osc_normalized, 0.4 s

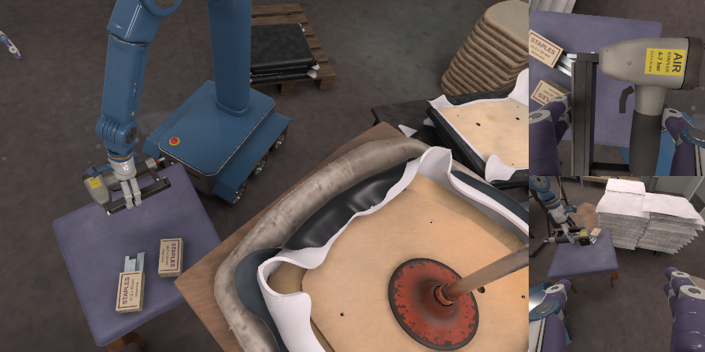R 603 -295 857, 48 61 -63, 83 -55 11, 126, tips 0 -75 146, 12 74 147, -12 74 147. L 634 142 636, 19 -10 -98, -40 -92 2, 106, tips 0 63 146, 12 -60 147, -12 -60 147. Camera 871 695 1479, -49 -24 -84, -52 85 6

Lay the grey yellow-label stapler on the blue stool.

[0.003, 0.003, -0.221, 0.000, 0.000, 0.000, -1.00, 0.000, 0.000, 0.000, 0.000, 0.000, 0.000, 0.000, 0.000, 0.000, 0.001, 0.000, -0.220, 0.000, 0.000, 0.000, -0.45, 0.000, 0.000, 0.000, 0.000, 0.000, 0.000, 0.000, 0.000, 0.000]
